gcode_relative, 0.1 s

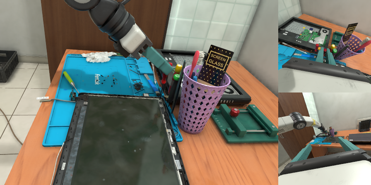R 562 -25 256, 30 95 -7, 95 -30 1, 110. L 805 685 111, 48 61 -63, 79 -61 1, 11. Camera 1042 242 343, -48 69 -54, 77 62 12

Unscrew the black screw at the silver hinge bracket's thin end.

T1 G91 G1 X0.0 Y-0.1 Z0.0
T2 G91 G1 X0.2 Y0.0 Z1.0 A-0.2 B-0.1 C4.2 S0.0
